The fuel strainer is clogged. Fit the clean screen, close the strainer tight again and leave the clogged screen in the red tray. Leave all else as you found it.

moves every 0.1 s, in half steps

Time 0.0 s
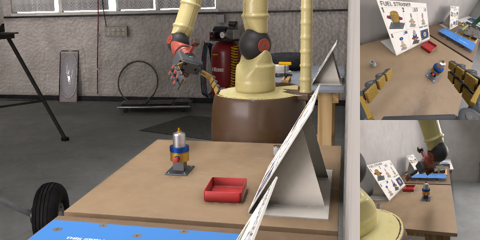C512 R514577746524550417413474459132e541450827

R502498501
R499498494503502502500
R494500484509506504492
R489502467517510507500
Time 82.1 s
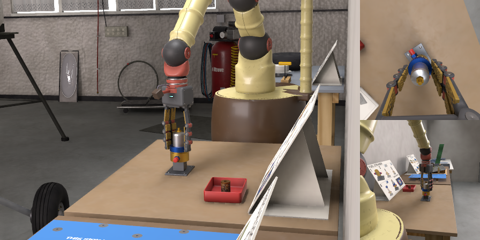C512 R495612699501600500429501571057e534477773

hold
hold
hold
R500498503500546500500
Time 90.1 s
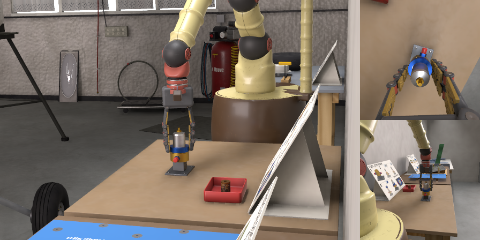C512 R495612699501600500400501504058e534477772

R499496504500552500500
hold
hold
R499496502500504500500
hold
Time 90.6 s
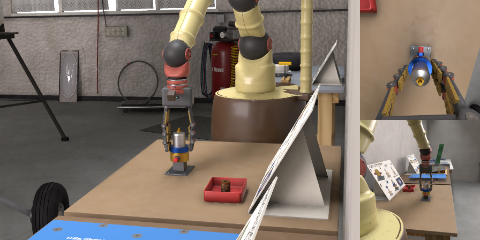C512 R495612699501600501402500519057e534477772

hold
R499496502500502500515
Re493500490
hold
hold
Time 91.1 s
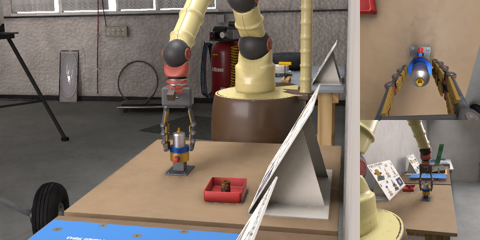C512 R495612699501600501402500520067e534477772

hold
hold
R500486503499502502507
R500468503
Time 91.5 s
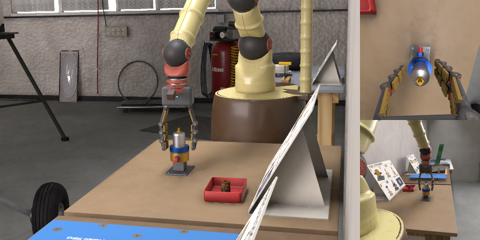C512 R495612699500600501402500520075e534476772

R499440504497500500519
R501414508
R506398516492496504527
R513394526486492510500
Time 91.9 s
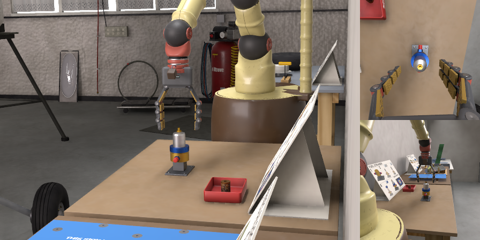C512 R495595700498600496402499519101e538468779

R521404539477490515522
R524418546473488517500
R524434549470488518514
R522442545473486517500
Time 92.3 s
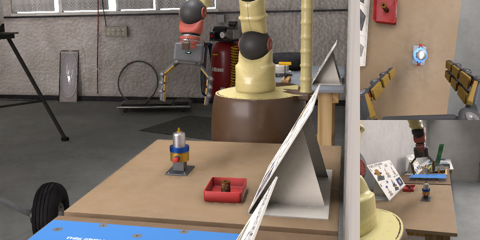C512 R500581708488597479401491513122e549453799

R518450537477490515510
R514462529483492510500
R509478519489496505500
R503490510496498502500
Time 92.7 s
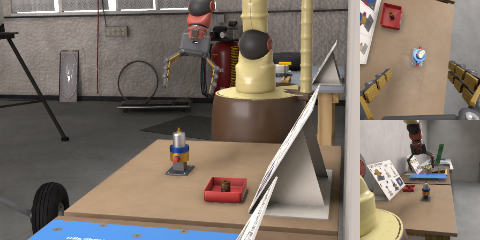C512 R503573714482592465402484509132e556447812

hold
hold
hold
hold
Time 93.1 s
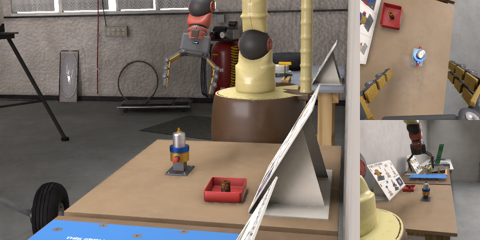C512 R503574714481592466402483508132e556447812

hold
R499496504
hold
hold
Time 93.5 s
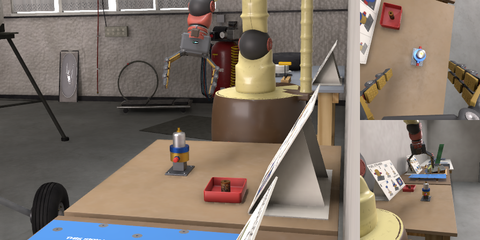C512 R503573714482592466402483508132e556447812

hold
hold
hold
hold
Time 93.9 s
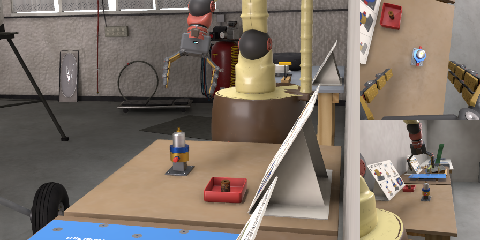C512 R503573714482592466402483508132e556447812

hold
hold
hold
hold
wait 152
done
